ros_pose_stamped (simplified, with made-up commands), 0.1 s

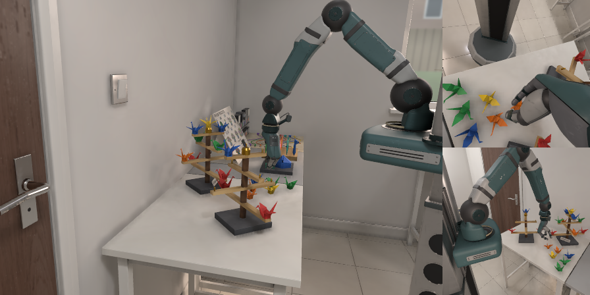R 504 87 144, 49 -36 -79, -63 49 -61, 6, tips 15 32 125, 16 62 126, 7 43 74. Base. Camera -158 1197 506, 61 -76 -23, -77 -64 3
pose: {position: {x: 0.5036, y: 0.0873, z: 0.1439}, orientation: {x: -0.419, y: 0.849, z: -0.286, w: 0.150}}
gripper: {position: 0.0060}
thumb: {thumb_x: 0.0153, thumb_y: 0.0318, thumb_z: 0.1249}
index: {index_x: 0.0157, index_y: 0.0620, index_z: 0.1256}
middle: {middle_x: 0.0066, middle_y: 0.0434, middle_z: 0.0740}
base: {forward: 0.0000, left: 0.0000, turn_left: 0.000}

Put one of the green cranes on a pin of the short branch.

pose: {position: {x: 0.4741, y: 0.0313, z: 0.1247}, orientation: {x: -0.486, y: 0.814, z: -0.271, w: 0.167}}
gripper: {position: 0.0059}
thumb: {thumb_x: 0.0153, thumb_y: 0.0319, thumb_z: 0.1249}
index: {index_x: 0.0155, index_y: 0.0621, index_z: 0.1257}
middle: {middle_x: 0.0066, middle_y: 0.0435, middle_z: 0.0742}
